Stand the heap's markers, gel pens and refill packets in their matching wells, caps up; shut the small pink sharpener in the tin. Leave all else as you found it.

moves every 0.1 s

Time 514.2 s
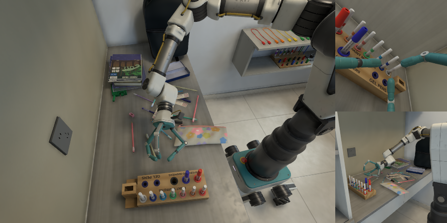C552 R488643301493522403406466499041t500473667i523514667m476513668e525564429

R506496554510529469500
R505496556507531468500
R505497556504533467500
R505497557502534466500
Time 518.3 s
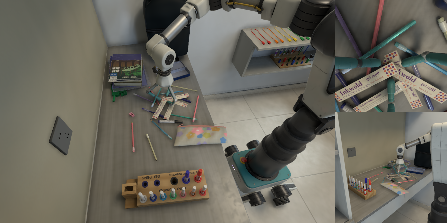C552 R489677405497600499599503515043t500472667i524514667m476514668e549569463

Rt500503500i498498500m503499500
Rt500508500i493496500m507496500
Rt500512500i490494500m510494500
Rt500511500i490494500m510494500
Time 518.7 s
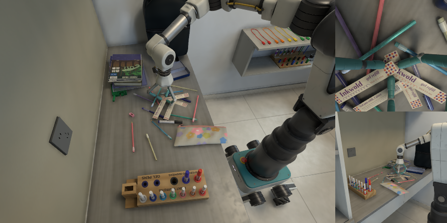C552 R489677405497600499599503515024t500482668i516509667m484510668e549569463

Rt500502499i497498499m503498498
Rt500501498m502498498
hold
Rt500504499i498499500m503497500
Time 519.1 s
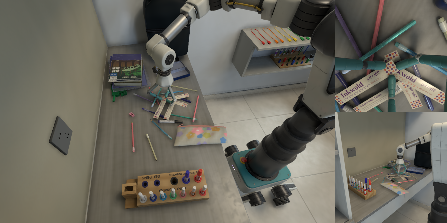C552 R489677405497600499599503515022t500482667i514508666m485509667e549569463

Rm503497499
hold
hold
hold
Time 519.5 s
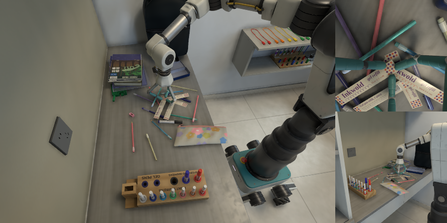C552 R489677405497600499599503515020t500483668i512507666m486510667e549568463

hold
hold
hold
R501496499
R501490499
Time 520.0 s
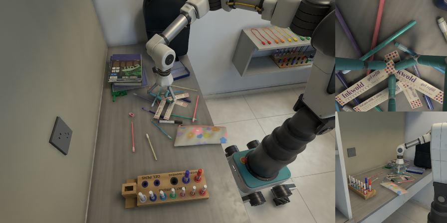C552 R489677405497600499599503515019t500483668i512507666m486510667e549568463

R501474499
R501458499499500501500
R501440497498502500500
R500429494497505500500
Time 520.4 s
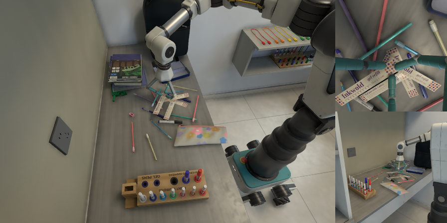C552 R489666405496600499599504515019t500483668i512507666m486510667e552565466

R498422486494511498500e507480506
R495420477490517497500e504481503
R492420465484526495500e498483498
R489423455479534492500
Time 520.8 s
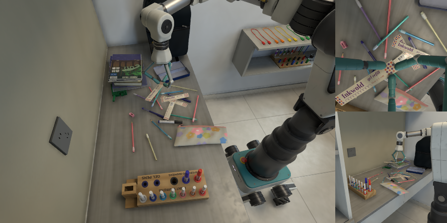C552 R487641398497599489600502498019t500483668i512507666m486510667e553559467

R486429445475541487500
R484437438472546482500
R483453433471547477500
R482471432470547473500
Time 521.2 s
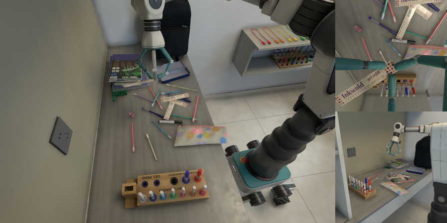C552 R482619377501592460586479453019t500483668i512507666m486510667e549557463

R482487432471545469500
R482496431471543466500e484521484
R482501431472540462500
R482503431472537459500
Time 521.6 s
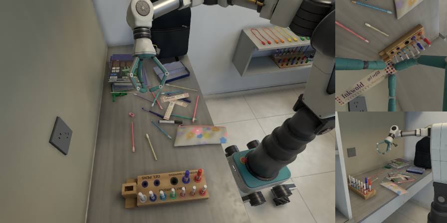C552 R476615356504575434547440435019t500483668i512507666m486510667e543563457

R482504430473534455500
R483504430473530453500
R483504429473526450500
R483505429474522449500
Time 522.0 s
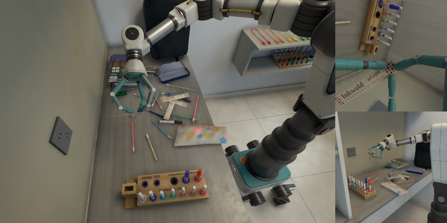C552 R470615331507548413486414452019t500483668i512507666m486510667e536575447

R483505429474517448500
R484505431476512450500
R486506434478508455500
R489506438481505461500
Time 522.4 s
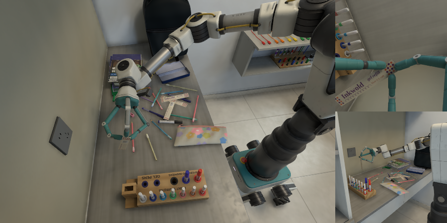C552 R463615305508512401427433485019t500483668i512507666m486510667e529591429

R494506444486503471500
R498505451490502480500
R500505459494501489500
R502505467497501494500
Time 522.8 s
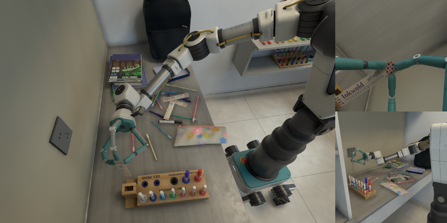C552 R460616288508496400411455495019t500483668i512507666m486510667e527600413

R503504477
R503502485
hold
hold
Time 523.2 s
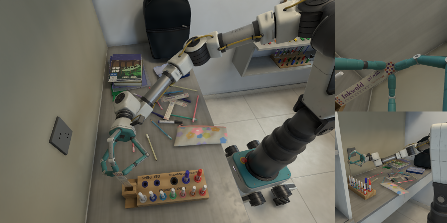C552 R461617282507495400410457496019t500483668i512507666m486510667e527602408

hold
hold
R501500499500499500500
R500501499
R500503499500498501500
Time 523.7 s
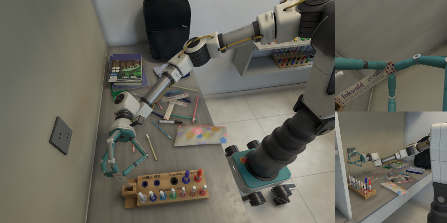C552 R460618282508495400410457496019t500483668i512507666m486510667e527602407

R500503499499497501500
R501504499
R501504498
R501504499
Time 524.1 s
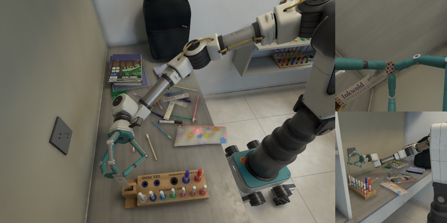C552 R460619281510494401410456494019t500483668i512507666m486510667e527602404

R502505499
R502506499
R502508499
R501512500
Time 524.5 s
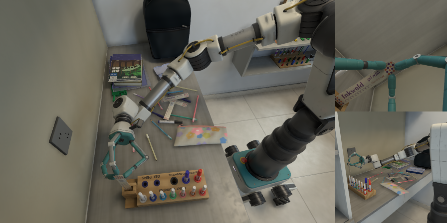C552 R460622281510494401410456494019t500483668i512507666m486510667e527603402

R501516500
R501521500
R502523499
R502524499
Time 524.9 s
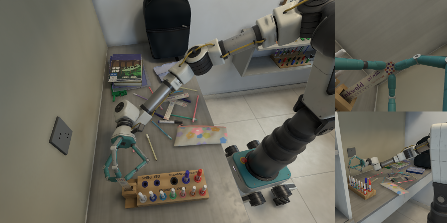C552 R460628281510494401410456494019t500483668i512507666m486510667e528606399

R502523500
R502518499
R502513500
Rt500501499i503501500m500498499
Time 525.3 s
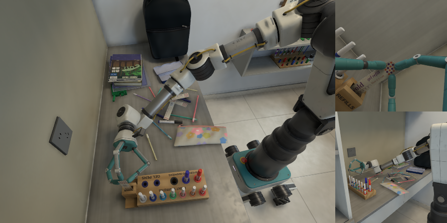C552 R460635281510494401410456494019t500483668i512507666m486510667e529609394

Rt500495499i507504501m495501500
Rt500492500i510506501m492503500
Rt500492501m492504501
Rm496502501
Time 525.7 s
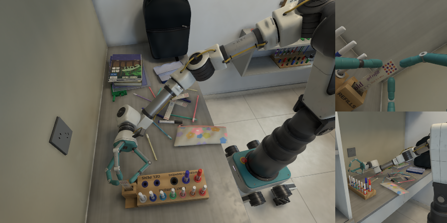C552 R460636282510494401410456494037t500475668i521512667m479513667e530609393

Rt500499500
hold
hold
hold
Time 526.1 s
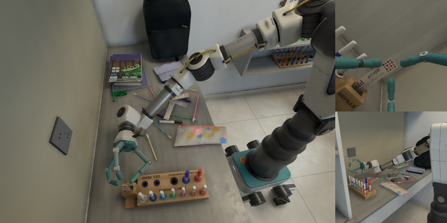C552 R460636282510494401410456494039t500474668i523513667m478513668e530609393

hold
R501498503
R501496508
R500494516
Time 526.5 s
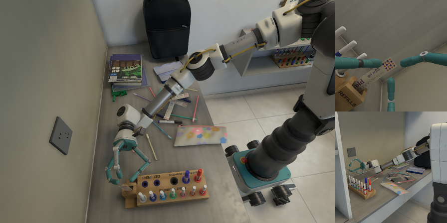C552 R460635283510494401410456494039t500474668i523513667m478513668e529609394

R500492524501500500500
R501491531502500502500
R504491538504500505500
R512491545508500511500
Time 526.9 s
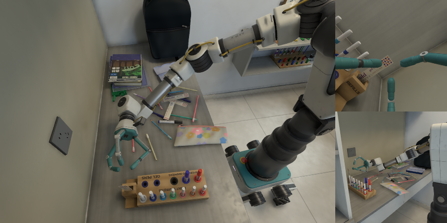C552 R460633292510496401411455493039t500474668i523513667m478513668e529607405

R520492552514499518500e504470574
R531491564520497527500e509455588
R539491575526494534500e516443593
R546491584530489539500
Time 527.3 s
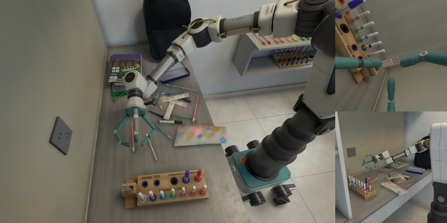C552 R468633311510518402425436481039t500474668i523513667m478513668e533595433

R549491589532485541500
R550491590533481540500
R550492590534477538500
R551493589535473535500
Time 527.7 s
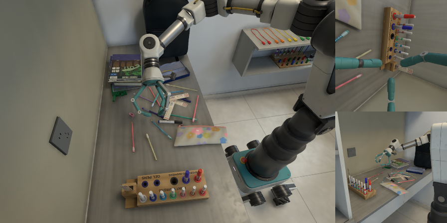C552 R484632341509556418465425445039t500474668i523513667m478513668e545573458

R550494589536470532500
R550498590537467529500
R550503591537464526500
R549518590537462521500
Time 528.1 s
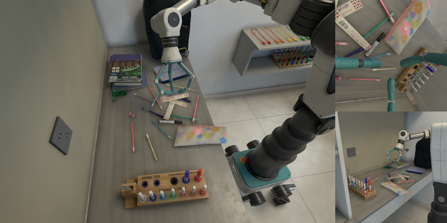C552 R503634376506589454519454413039t500474668i523513667m478513668e559562472

R547533586537462517500
R542546576533466512500
R535553564529471508500
R526556547522478504500
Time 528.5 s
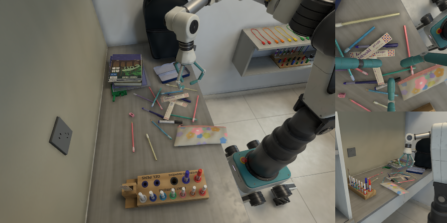C552 R517650403503599490556490418039t500474668i523513667m478513668e569562478

R517554531515485502500e499504500
R511543516508491500500e495503497
R505529507504496500500e495502497
R503515502
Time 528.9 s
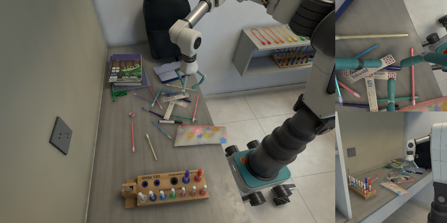C552 R520664410503600500564498423039t500474668i523513667m478513668e569563477

hold
hold
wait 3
R501502499
R501505499
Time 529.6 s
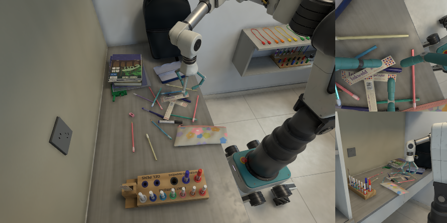C552 R520665410503600500564499423039t500474668i523513667m478513668e568563477

R501512500499500500500
R501517500
R501522500
R501522499
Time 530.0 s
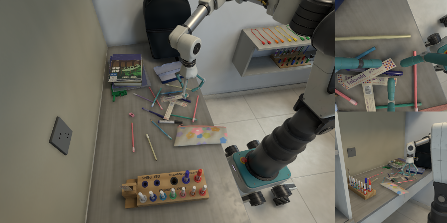C552 R520669410503600500564498423039t500474668i523513667m478513668e567565476

R501519499
R501513499
hold
R501502499
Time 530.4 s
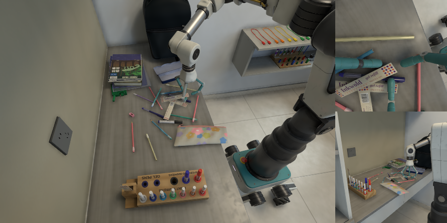C552 R520676410503600500564498423039t500474668i523513667m478513668e565566475

hold
Rt500503500i498499500m503498500
Rt500509500i493496500m508496500
Rt500512500i490494500m510494500
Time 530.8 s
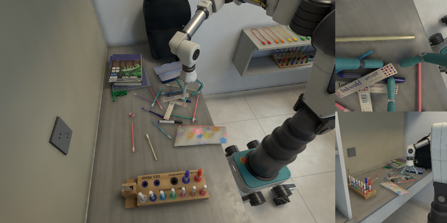C552 R520676410503600500564498423032t500478668i520512667m481511668e565566475

Rt500502499i498498499m502498499
Rt500500498i499499499m502498497
Rt500500498
Rt500505499i497498499m505496498
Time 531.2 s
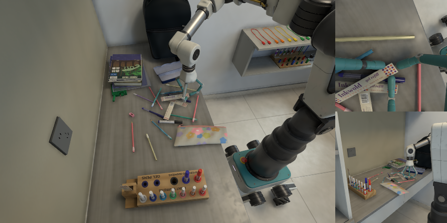C552 R520676410503600499564498423025t500481667i516509667m484510667e565566475

hold
hold
Ri499500500m504496498
hold
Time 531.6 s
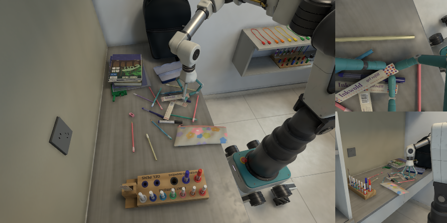C552 R520676410503600500564498423022t500483667i513507666m484511668e565566475

R501497500
R501494500
R501483499
R501467499
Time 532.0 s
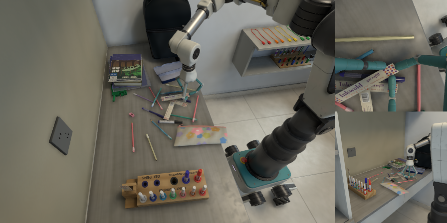C552 R520675410503600499564498423021t500483667i513507666m484511668e566566476

R500450497499502500500
R498435493497504500500
R492427484493509500500
R485422472488515500500
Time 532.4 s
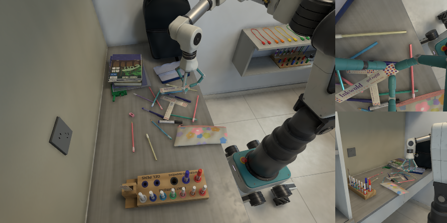C552 R519659408502600497562496422021t500483667i513507666m484511668e571563478

R476422457481523498500
R468422442474531496500e491489496
R461426429468536492500e484489491
R456433421464540488500e480493488
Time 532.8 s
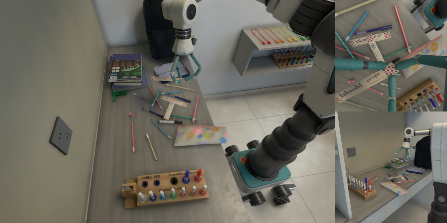C552 R511634393501597475539477411021t500483667i513507666m484511668e568559477

R453447417462540484500e477498486
R453465416461539480500
R454482417461535476500
R455495420462532474500
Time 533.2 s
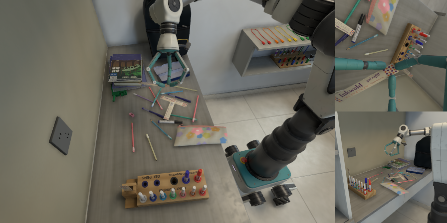C552 R493615360497575434486434426021t500483667i513508666m484511668e558559471

R455502422463528472500
R457506424464524471500
R458508426465521470500
R460510427465517469500
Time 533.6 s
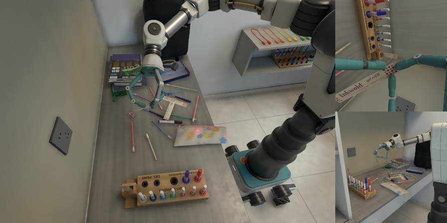C552 R478614333495544410446423466021t500483667i513508666m484511668e546571460

R462510426467514469500
R464511424468510470500
R469511427473507474500
R476511433478505479500
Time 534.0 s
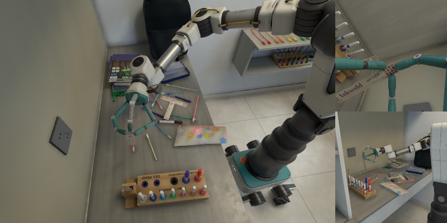C552 R465614312493515401422437496021t500483667i513508666m484511668e536592441

R484510445485503486500
R492508457491502492500
R497506469
R499504480
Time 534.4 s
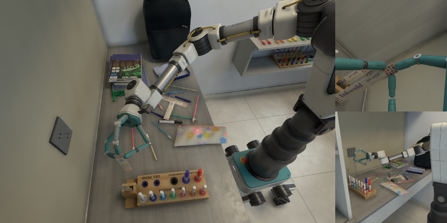C552 R459616293491499400413452508021t500483667i513508666m484511668e532602425

R501502488
hold
hold
hold
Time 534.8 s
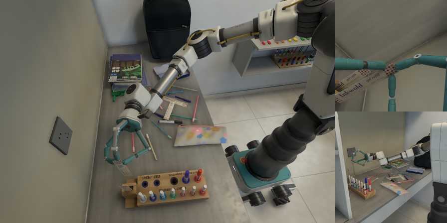C552 R459617290491499400413452509021t500483667i513508666m484511668e532603423

R502499498
R501499497500501500500
R502500493
R503501490499501500500
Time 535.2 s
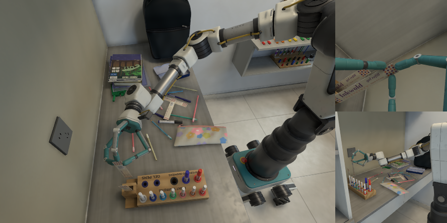C552 R459617289490499401413452509021t500483667i513508666m484511668e532603423

R503501487499501501500
R503502486
R503501485499502501500
R503502486
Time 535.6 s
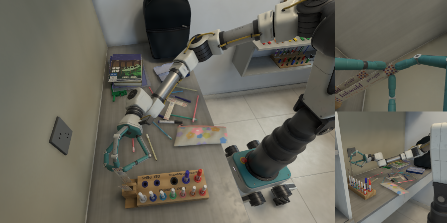C552 R459618285489497401413451511021t500483667i513508666m484511668e532605420

R503501488
R502501491
R502501494
R502502497
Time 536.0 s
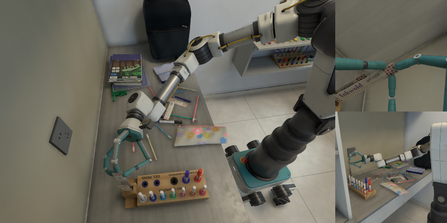C552 R459619282488497401414451512021t500483667i513508666m484511668e532607417

R502503498
R501505499
R501507499
R501509500
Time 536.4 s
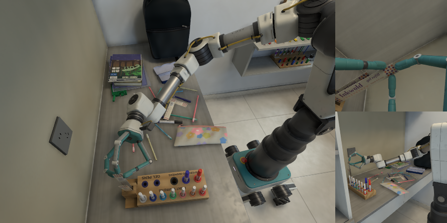C552 R459621282488497401414451512021t500483667i513508666m484511668e532608416

R502513500
R502516500
R502520499
R501522499
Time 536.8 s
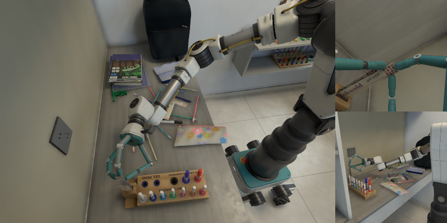C552 R459627282488497401414451512021t500483667i513508666m484511668e533610415

R501524499
R501523499
R502518499
R501512500t500502499
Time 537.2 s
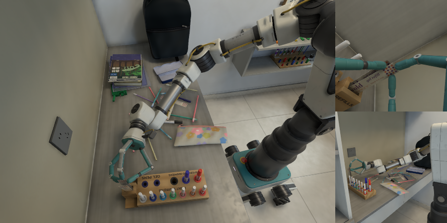C552 R459634282488497401414451512021t500483667i513508666m484511668e535613412

R502506500t500500499i502501501m502497498
Rt500495500i507504501m497500499
Rt500492500i509505501m494501499
R501499499t500493501i507504501m493502500
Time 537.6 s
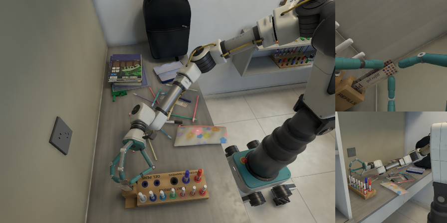C552 R459635282488497401414451512034t500476667i520512667m480512667e535614412

hold
hold
hold
R502498503
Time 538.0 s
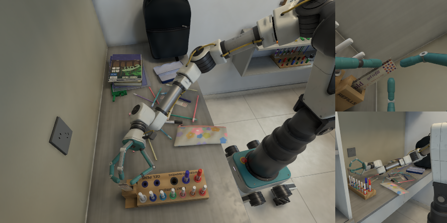C552 R459635282488497401414451512039t500474668i522513667m478513668e535614411

R502497508
R503495516
R504493524
R506492529
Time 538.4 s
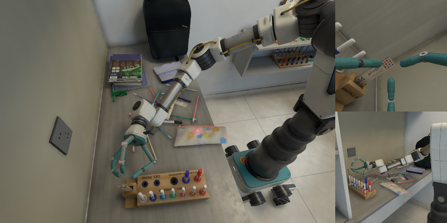C552 R460634287488497401414451512039t500474668i522513667m478513668e536614416

R508492532502500502500
R511493532504499509500
R513494532506498519500t500503500i498499500m503498500
R515496532507495537500t500505500i496497500m504497500
